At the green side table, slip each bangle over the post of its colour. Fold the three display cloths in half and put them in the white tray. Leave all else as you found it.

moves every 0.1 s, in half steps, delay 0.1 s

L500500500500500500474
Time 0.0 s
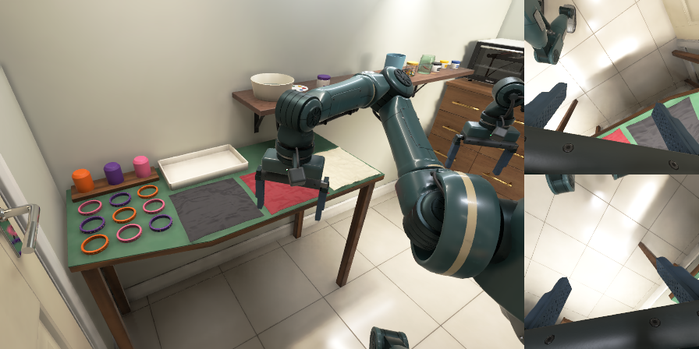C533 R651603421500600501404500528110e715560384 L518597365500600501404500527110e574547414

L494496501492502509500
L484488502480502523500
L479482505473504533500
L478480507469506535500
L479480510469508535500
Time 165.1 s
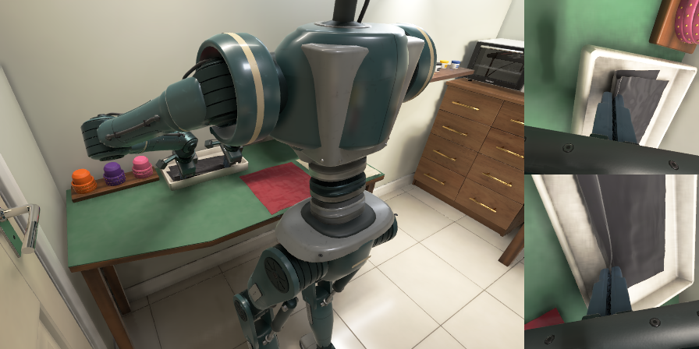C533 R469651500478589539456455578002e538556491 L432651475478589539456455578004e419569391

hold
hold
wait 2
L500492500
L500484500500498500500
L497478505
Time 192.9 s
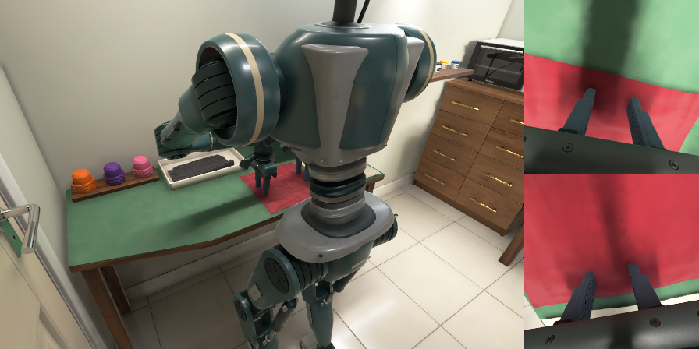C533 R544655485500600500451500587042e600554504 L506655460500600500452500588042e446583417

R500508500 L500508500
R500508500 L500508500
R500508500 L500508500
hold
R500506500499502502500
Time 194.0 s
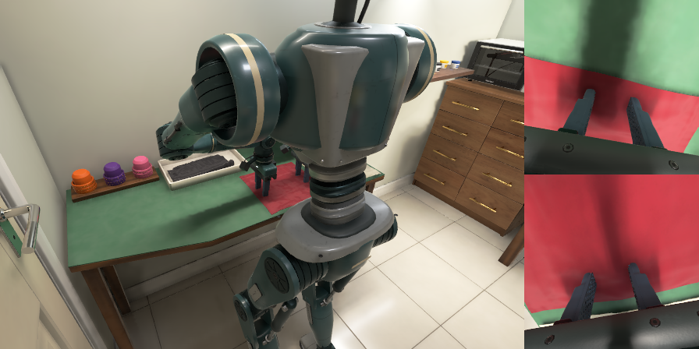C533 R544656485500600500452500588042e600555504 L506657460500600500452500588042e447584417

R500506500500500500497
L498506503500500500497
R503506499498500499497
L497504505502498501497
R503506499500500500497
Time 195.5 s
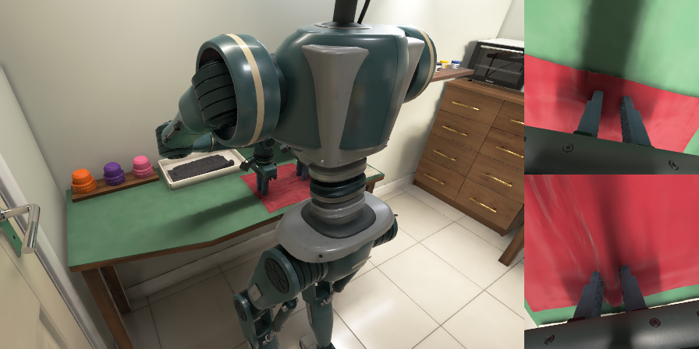C533 R544656485499600501452499587022e600555504 L506657459501600500452501588021e447583418

L498506503501500503497
R502506501498500499497
L496504502500498500497
R503506499500500500497
L496506502502500501497
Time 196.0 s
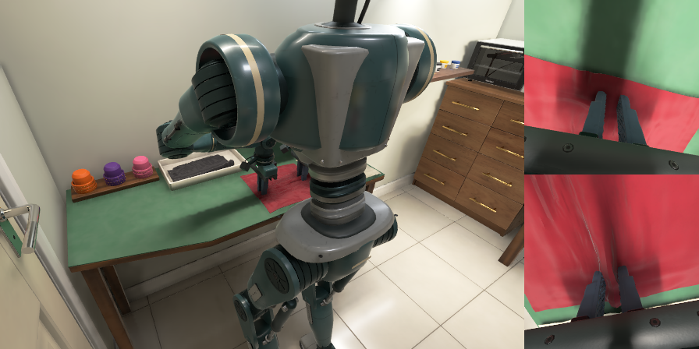C533 R544656485499600500452500587015e600555504 L506657459501600499452501588016e447583418

R504506498498500499497
L498504503502500501497
R503506499500500500497
L496504502500498500497
R503506499498500499497
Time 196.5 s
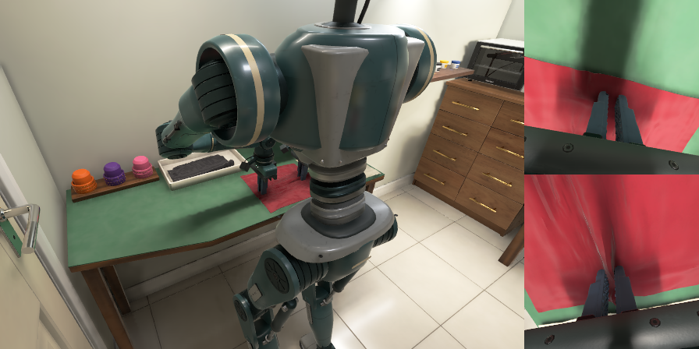C533 R544656485499600500451499587010e600555504 L506657459500600500452500588007e447583418

L496504502501500503497
R503506499501500498497
hold
hold
R503506499498502499500
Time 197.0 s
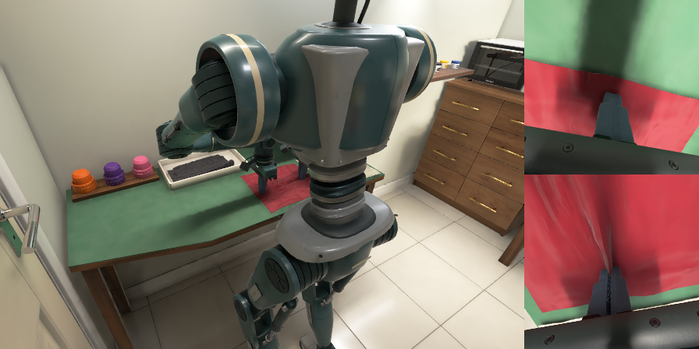C533 R544656485499600501451499587002e600555504 L506657460500600500452500588000e447583418

hold
R503506499498500499508
hold
hold
hold
hold
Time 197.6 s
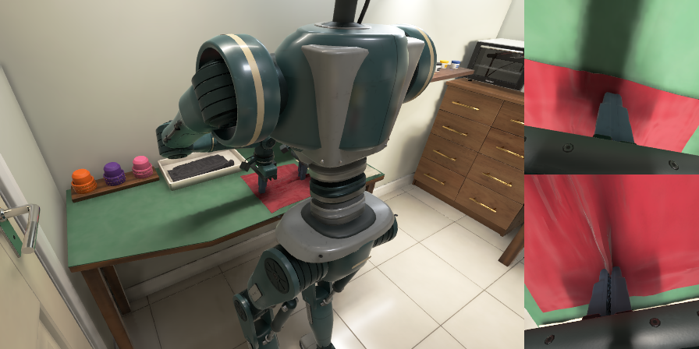C533 R544656485500600500452500588002e600555504 L506657460500600500452500588000e447583418

hold
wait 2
L498494503500498500500
L498486503
L499486502
hold
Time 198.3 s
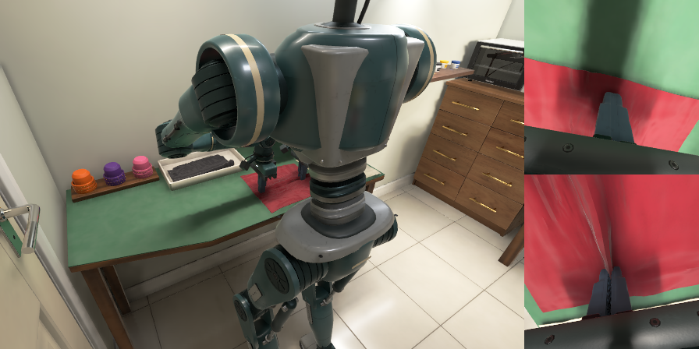C533 R544656485500600500452500588002e600555504 L506655460500600500452500587000e446582418

hold
L499500502
hold
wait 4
L502500504500500500540
L506500506500500500540
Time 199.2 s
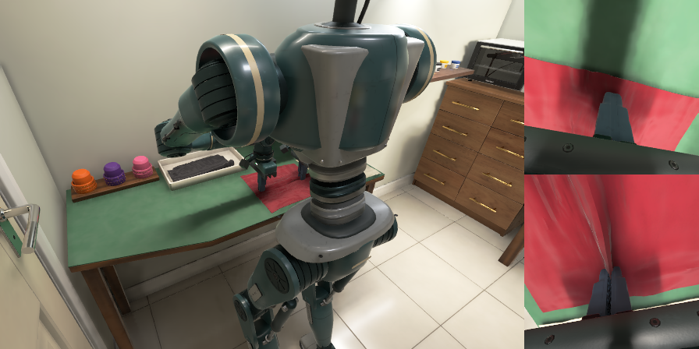C533 R544656485500600500452500588002e600555504 L506655460500600500452500587000e446582418

L504500505500500500540
L501500503501500498540
L499500502501500498537
hold
hold
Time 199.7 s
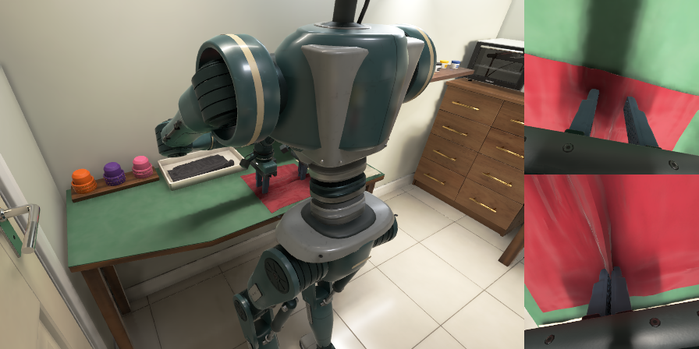C533 R544656485500600500452500588002e600555504 L506654461500600501451500587043e446582418

hold
hold
L500504500
L500508500497500501500
L501510498
L500510500
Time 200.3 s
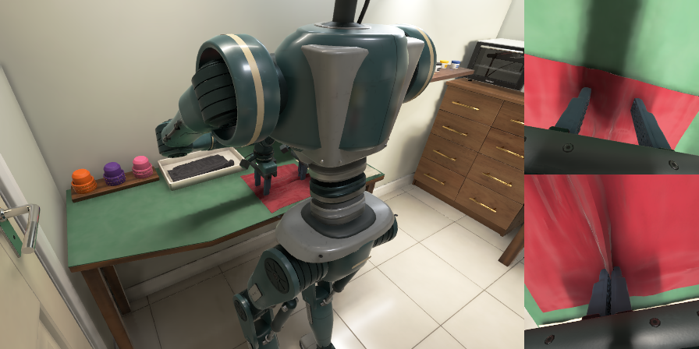C533 R544656485500600500452500588002e600555504 L506655461500600500452501587053e447583418

L498510499
L498508499
L500506500
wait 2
L500504500500500500497
hold
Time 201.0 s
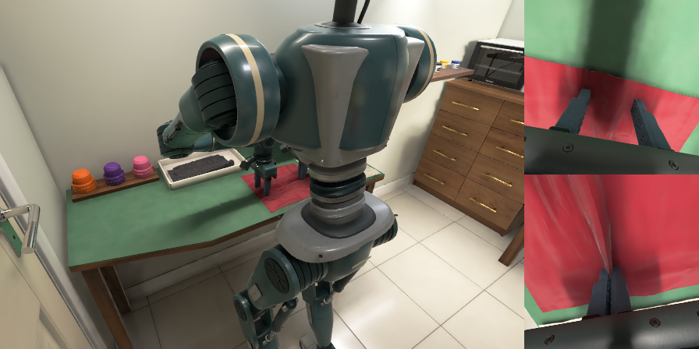C533 R544656485500600500452500588002e600555504 L506657461500600499452501588053e447583418

hold
L499504502502500501497
hold
L499504502502500501497
hold
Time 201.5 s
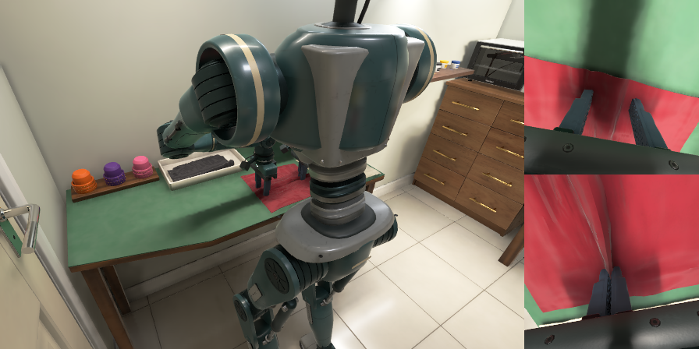C533 R544656485500600500452500588002e600555504 L506657460501600499452501588045e447583418

L496504502499498502497
hold
L498504503502500501497
hold
L497504501502500501497
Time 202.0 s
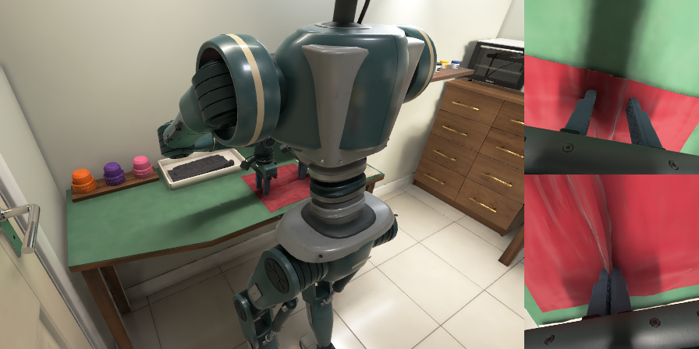C533 R544656485500600500452500588002e600555504 L506657461500600499452501588039e447583418

hold
L496504502500500500497
hold
L496504502502498501497
hold
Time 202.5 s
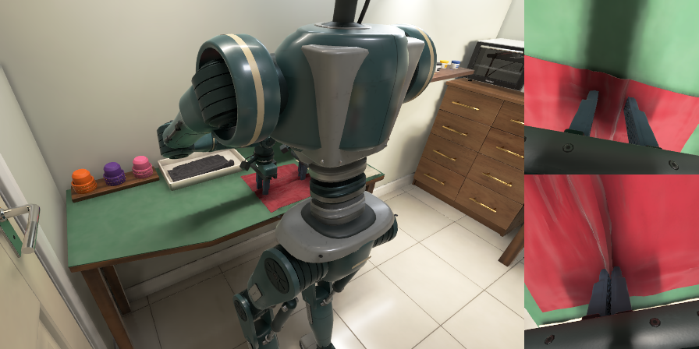C533 R544656485500600500452500588002e600555504 L506657461501600499452501588032e447583418

L497504501501500503497
hold
L496504502500500500497
hold
L496504502502500501497
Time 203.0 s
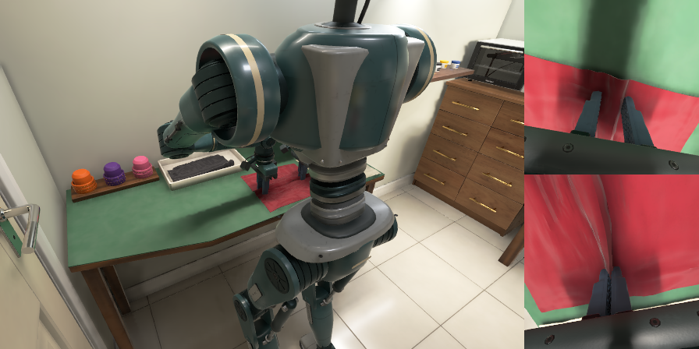C533 R544656485500600500452500588002e600555504 L506657460501600499452501588026e447583418

L496504502501500503500
L498504503499500502497
hold
L496504502502498501497
hold
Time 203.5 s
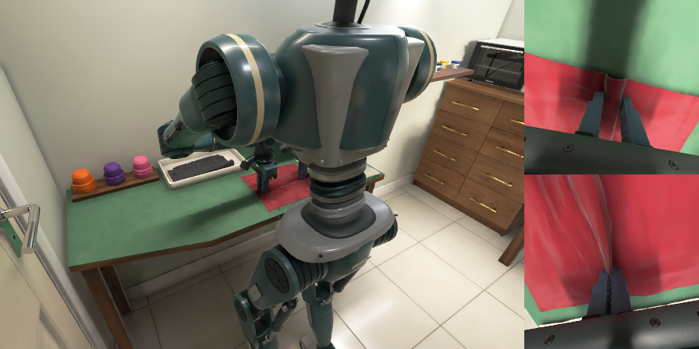C533 R544656485500600500452500588002e600555504 L506657461500600499452501588019e448583418

L497504501502500501497
hold
L496504502500500500497
hold
L496504502499500502497
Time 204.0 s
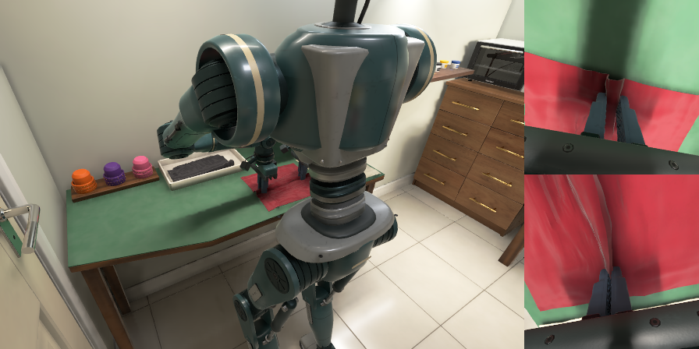C533 R544656485500600500452500588002e600555504 L506657460501600499452501588014e447583418

hold
L497504501502500501497
hold
hold
hold
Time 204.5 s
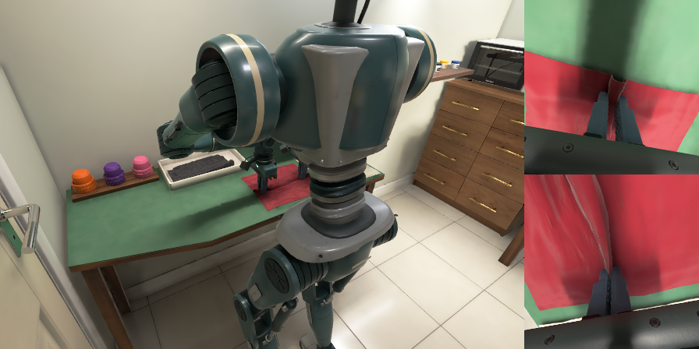C533 R544656485500600500452500588002e600555504 L506657461500600500452500588010e447583418

hold
L497504501499498502496
L497504501499498502508
L498504503500500500508
L499504502500500500508
hold
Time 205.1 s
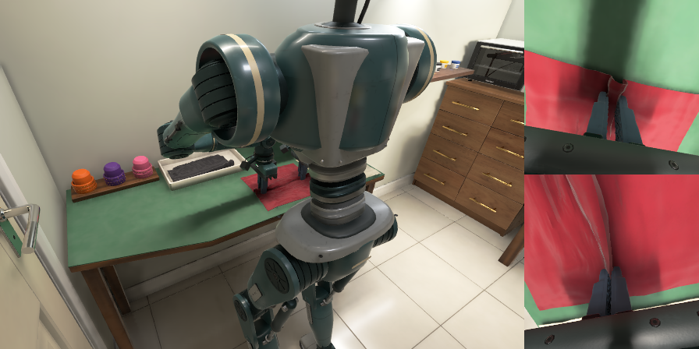C533 R544656485500600500452500588002e600555504 L506657461500600499452501588011e447583418

hold
hold
hold
R503506499500500500504 L497504501500500500504
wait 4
R503498499498500499500 L499498502501500503500
R504490498 L499490502502500504500
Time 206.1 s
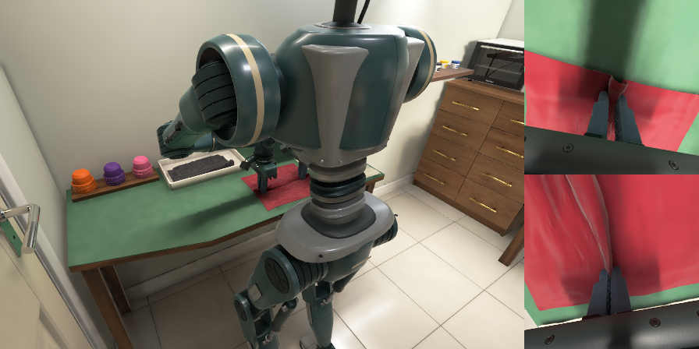C533 R544656485500600500452500588002e600555504 L506657461500600499452501588009e447583418

R501480498 L499478502503500502504
R500472500 L498470499
R500466500 L500466500
R502462501501500498500 L500462500502500501500
R500456500503500499500 L500456500
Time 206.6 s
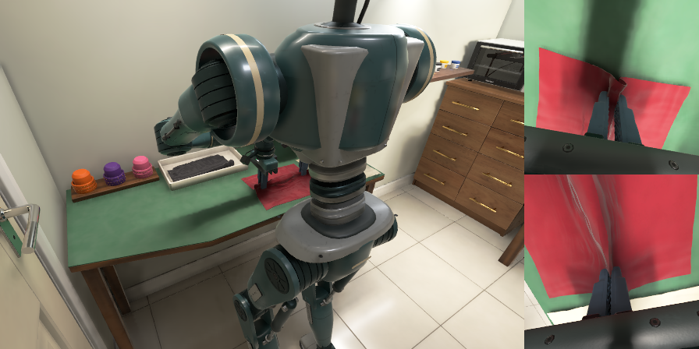C533 R544649485500600500452500588002e603551504 L506649461499600501452499588009e445581419

R499452502 L498452499502500501500
R497450501502500501500 L498450499502500501500
R497450501503500502500 L497448501e489474509
R497448501 L497446501503500502500e488472511
R494446501503500502500 L496446499
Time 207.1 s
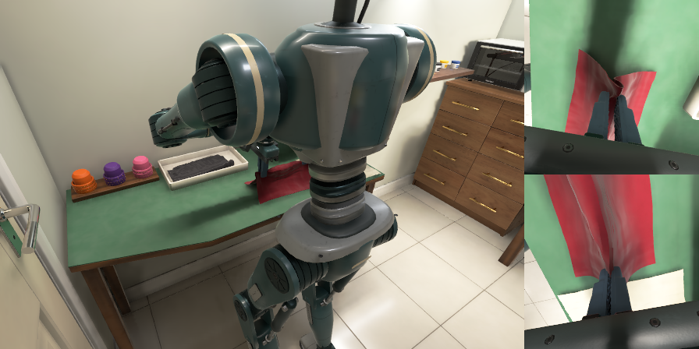C533 R543635485498600503452497588002e607545504 L506636461498600503452496588009e442575421

R493446500 L494448498503500502500
R489448498504500501500 L491448499503500502500
R487452498504500501500 L487450498503500502500
R484454499503500502500e491474503 L484454499503500502500
R479460498505500503500e489478505 L481460499505500503500
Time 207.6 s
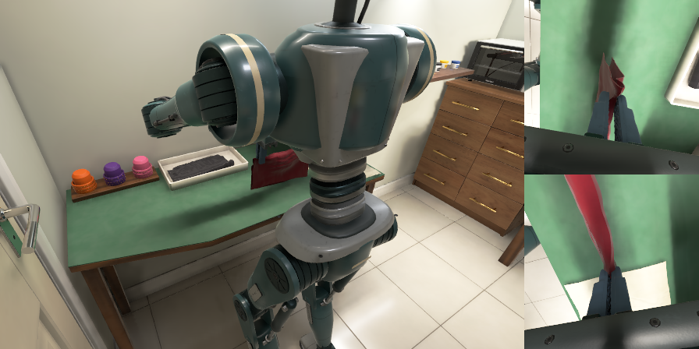C533 R541622485497600506452494588002e608539504 L503622460496600507452492587009e439569422

R477466499505500503500e481482507 L478466497505500503500
R475476498506500502500e478492507 L476474496505500503500
R475484498506500502500e476496508 L475482498505500503500
R478490497505500503500 L478490497505500503500
R481494499507500504500 L481494499505500503500
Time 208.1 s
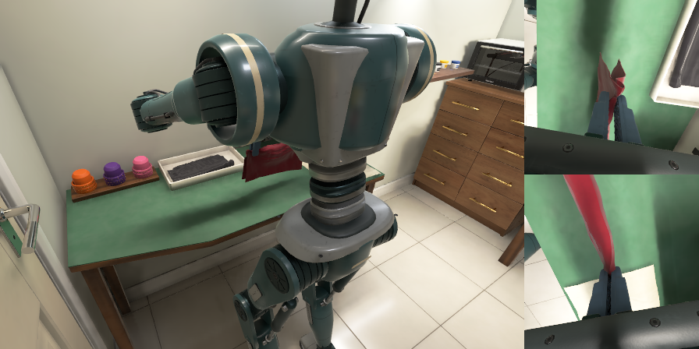C533 R534616484494599511452488587002e603537506 L497616460493599511452487587009e434565419

R488498499 L489498498503500502500
L496500499
hold
hold
hold
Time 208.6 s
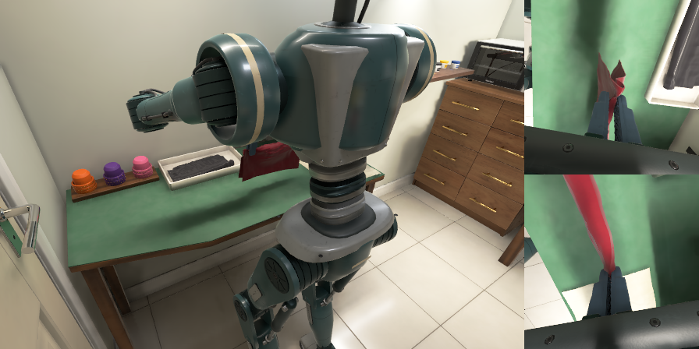C533 R533616484493599513453486587002e601537506 L495616460492599513452485587009e433565419

hold
hold
hold
hold
hold
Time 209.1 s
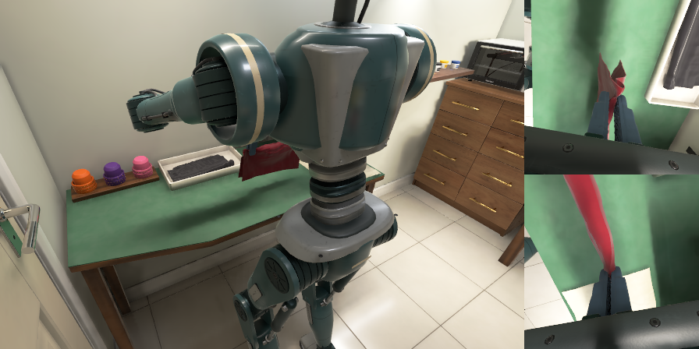C533 R533616484493599513453486587002e601537506 L495616460492599513452485587009e433565419

hold
hold
hold
hold
hold
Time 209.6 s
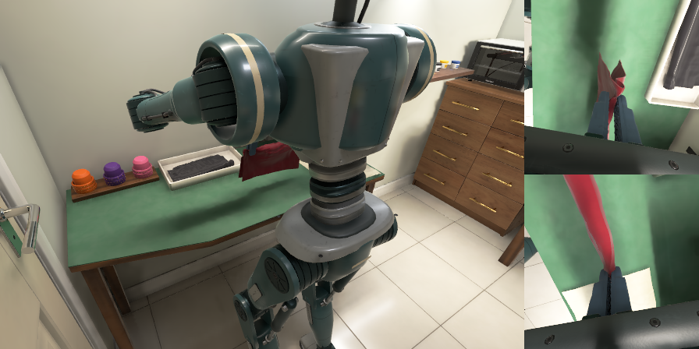C533 R533616484493599513453486587002e601537506 L496616460492599513452485587009e433565419

R496498499502498501500 L497500498503498499500
R491498499502496501500 L492500494
R487498494503498502500 L487500491
R485500490 L486500488502500501500
R483500486502500501500 L483498486
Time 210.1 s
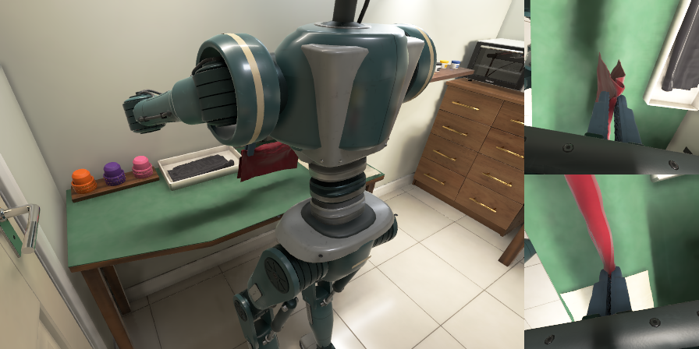C533 R531615483492599514452484586002e599537507 L493616458492599515451483586009e431565416

R478498485502500501500 L480498484502500501500
R475498483503500502500 L475498483502500501500
R472498481 L472500481503500502500
R470498480503500502500 L468500479503500502500
R467498478503500502500 L467498478503500502500
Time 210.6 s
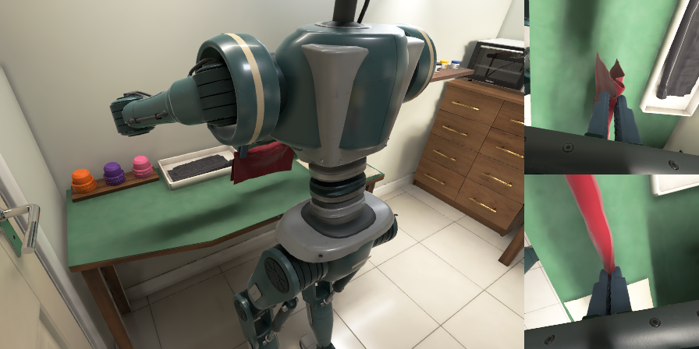C533 R524615478491598516452481586002e589538508 L487616453491598517452480585009e425564409

R463498475503500502500 L462498477503500502500
R461498476504500501500e441500501 L458498477503500502500
R455498477503500502500e439498498 L453498476503500502500
R452496478503500502500 L451496477503500502500
R450496478505500503500 L450496478503500502500
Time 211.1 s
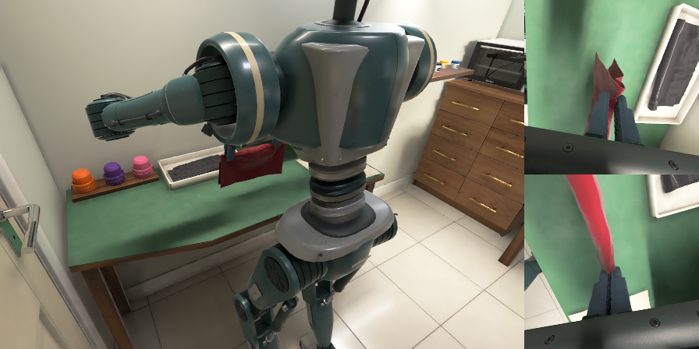C533 R513614472489598519452478585002e574539508 L476615447489597520452477585009e418561397

R447496482 L446498480503500502500
R442496485505498503500 L441496484503500502500
R439496490 L438496492503500502500
R438496499505500503500 L435494500504500505500
R437496508505500503500 L435494507505500503500
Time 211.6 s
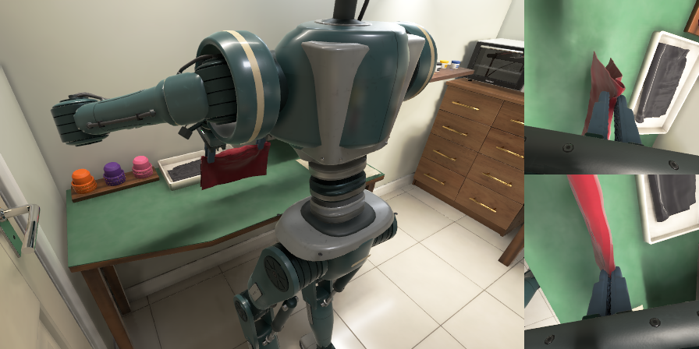C533 R498613469487596523452474584002e559540504 L461614444487596524453473584009e412556382

R437496518505500503500 L437494518505500503500
R439496529505500503500 L439496526505500503500
R443496539505500503500 L442496536
R447496544505500503500 L446496541503500502500
R452498547505500503500 L450496546505498503500
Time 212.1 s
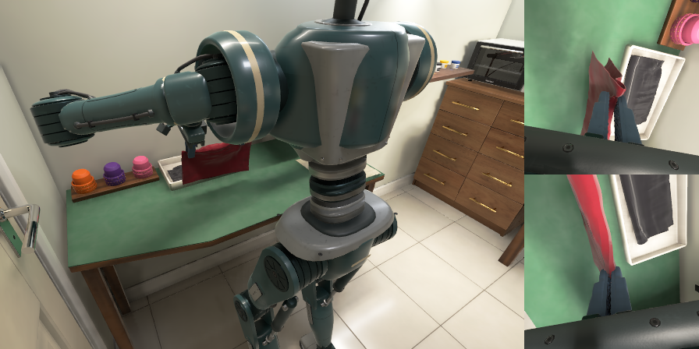C533 R483612477485595527453469583002e551540501 L445613452485595527453469583009e411553376

R454498551505500503500 L454498551505500503500
R458500556505500503500 L457498553505500503500
R459500557505500503500 L460498555505500503500
R464502558507500504500 L463500555505500503500
R467502557 L465500556505500503500e503498531
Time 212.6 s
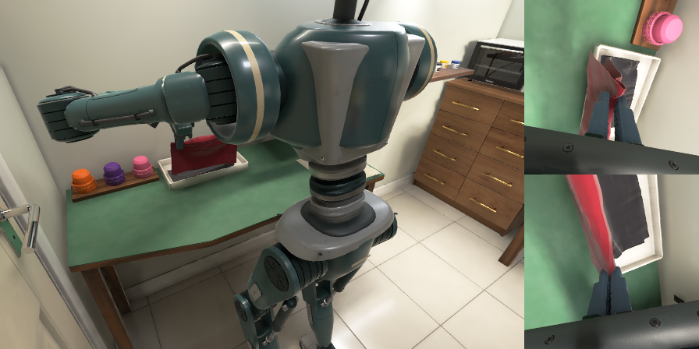C533 R471613492482593531454464581002e548541500 L433613467482593532454464581009e411553382

R468504555506500502500e487498494 L468502555505500503500e503498531
R469502554505500503500 L469502554505500503500e506502531
R472502553505500503500 L473504551505500503500e509506530
R474506553505500503500 L475504551506500502500e509502530
R475508551 L477506549
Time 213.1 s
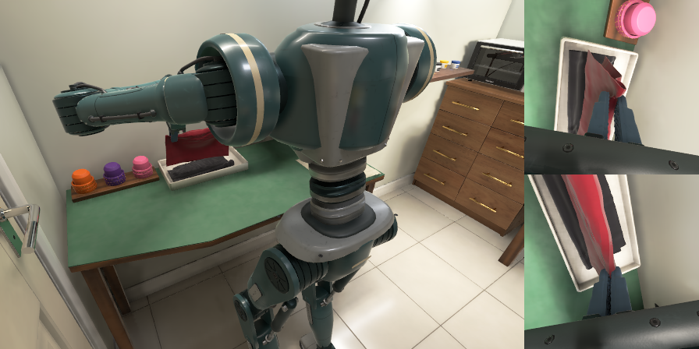C533 R464613505480592535455460580002e545542498 L427614480480591535455459580009e413553390

R477508549505500503500 L475506548503500502500
R479508546505500503500 L477508545505500503500
R481510543 L479508542505500503500
R480510540503500502500 L482510538503500502500
R482510538505500503500 L483510537503500502500
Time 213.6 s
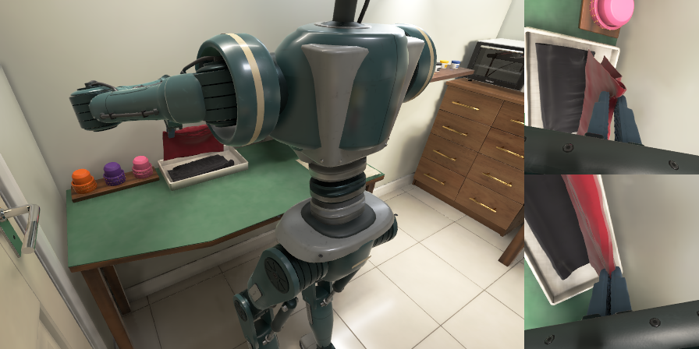C533 R458616516479590537456457579002e542545496 L421616491478590538456456578009e416555398

R485512533 L485512533503500502500
R487512530504500501500 L485510529503500502500
R488512525 L488512525503500502500
R490512522503500502500 L490512522
R492512519503500502500 L493512517502500501500
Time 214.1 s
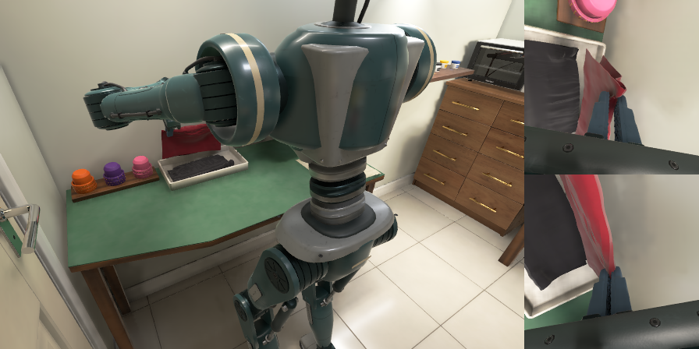C533 R455619524477589540456454577002e538548493 L417619499477588541456453577009e420557404

R493512514 L493510514502500501500
R495510511502500501500 L493510510502500501500
R496508507502500501500 L496508507502500501500
R498504503 L498504503502500501500
hold
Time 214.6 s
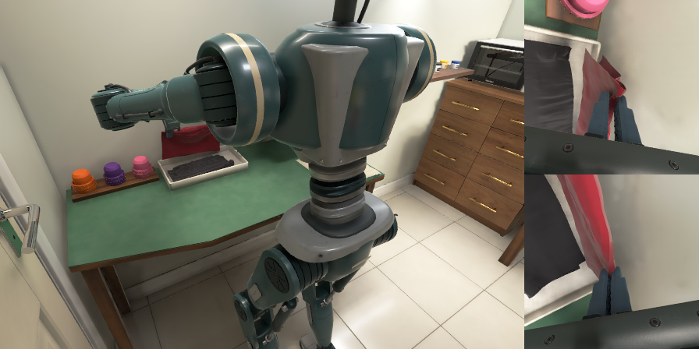C533 R453621526476588541456452576002e537550491 L416621502476588542457452576009e421558406

L500500500
hold
hold
hold
hold
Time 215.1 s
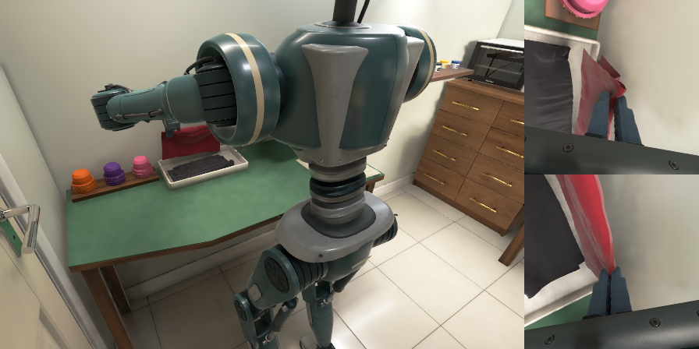C533 R453621526476588541456452576002e537550491 L416621502476588542457452576009e421558406

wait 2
Re496490499
Re494478498
Re491468496
Re486462493
Re482464491
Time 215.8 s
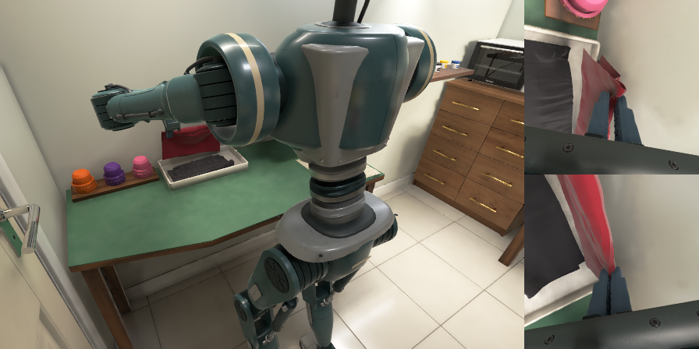C533 R453621526476588541456452576002e534544490 L416621502476588542457452576009e421558406

Re483468489
Re483468486
Re480468484
hold
Re492490494
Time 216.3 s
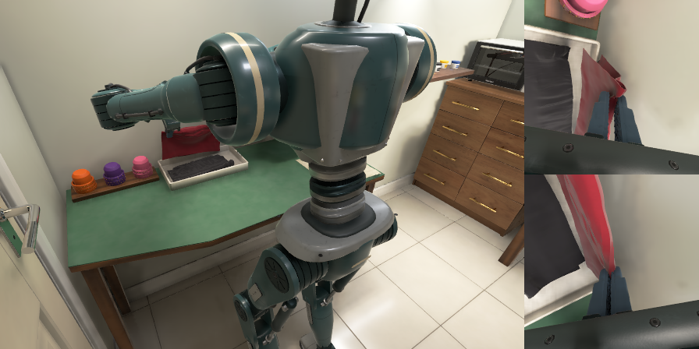C533 R453621526476588541456452576002e530537487 L416622502476588542457452576009e421558406

hold
R501500503
hold
hold
hold
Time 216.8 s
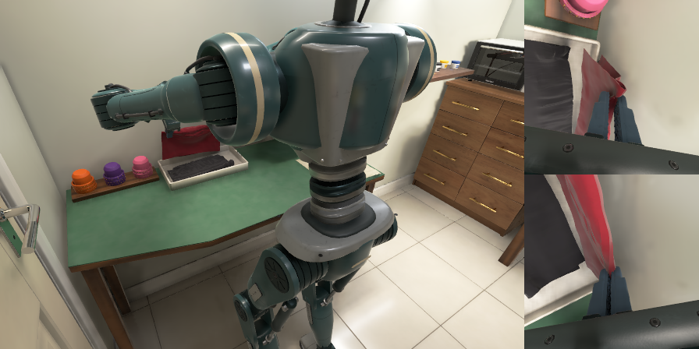C533 R453621527476588541456453576002e530537487 L416621502476588542457452576009e421558406

hold
R500510500502500501500 L500512500
R501520498 L501524498
R503530495503502499500e500528500 L502534497
R504534493e508534503 L504536493
R507532490500500500500e507528504 L507532490
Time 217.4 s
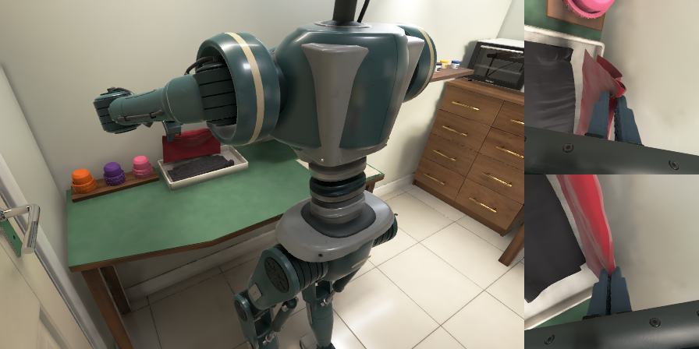C533 R454627526477587543457452576002e530542487 L417627501476588542457452576009e422561406

R508526488e508516506 L507526486
R509518487e506510506 L507518486
R508514488e506510506 L506516487
R507512490e507506504 L505510489
R509516487e508510506 L506514487498500499500
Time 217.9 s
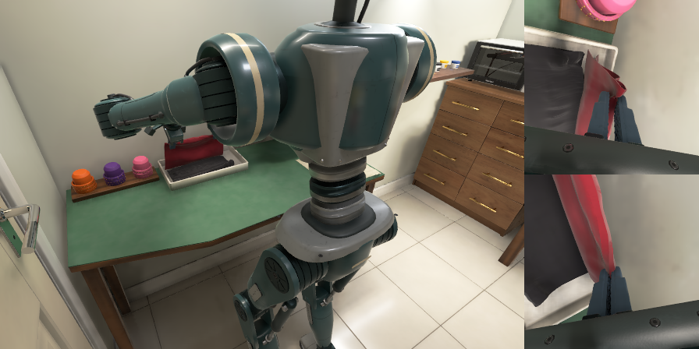C533 R456632522476588542457452576002e532545488 L419633497476588542457452576009e422563403

R507514486e507508504 L507514486
R509514487e507508504 L507516486
R509516487e507512504 L507516486
R510516485498500499500e508514506 L509516487
R510518485e507516504 L508518484
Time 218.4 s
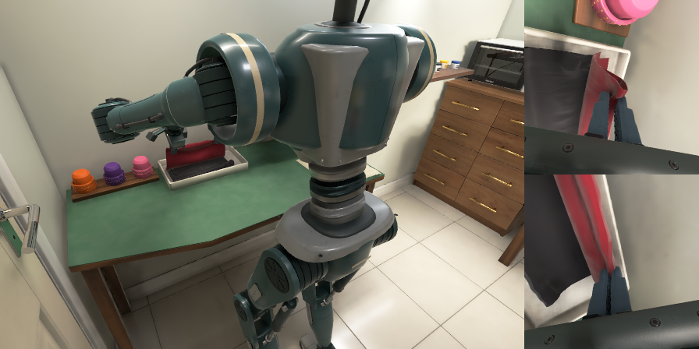C533 R458636519476588542457452576002e534547490 L421636494477588542457452576009e421565401

R510518485e505514503 L509518482
R509518482e509514504 L509518482
R511516483e507514504 L509518482
R512518482e505512503 L509518482
R511518483 L509518482
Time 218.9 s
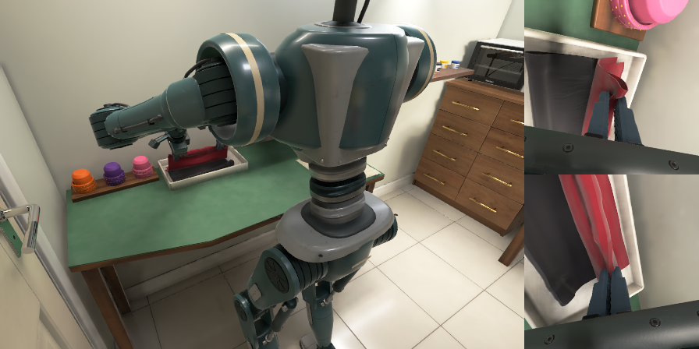C533 R461640515476588541457452576002e536551491 L423641489477588541456453577009e421567398

R511518483 L509516482
R511518483e506514502 L509516482
R512518482e508518503 L511518481
R512516482e508518503 L512516482
R511514481e506512502 L511516481
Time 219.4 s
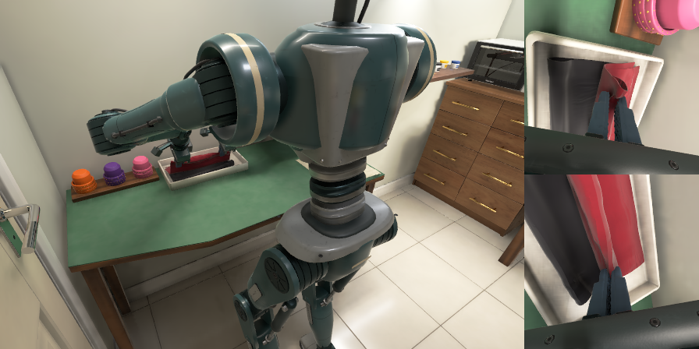C533 R463645510477588541457452576002e538554491 L426645485477588541456453577009e420569395

R511514481 L509514482
R512512482 L511514481498500499500
R512512482498500499500 L509512482
R511510483 L509510482
R511510483 L509510482
